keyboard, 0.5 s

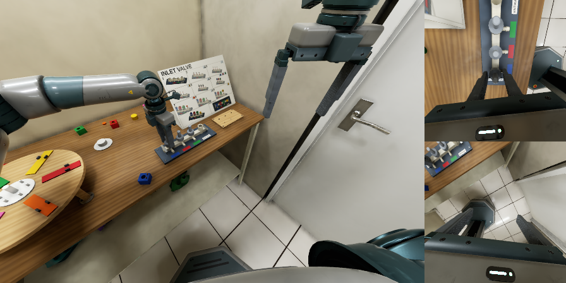R 204 198 298, 0 100 0, 100 0 6, 128. L -198 455 438, 0 100 0, 76 0 -65, 43. Base. Camera 514, 0 72 70, 100 0 0

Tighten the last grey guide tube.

L> q22
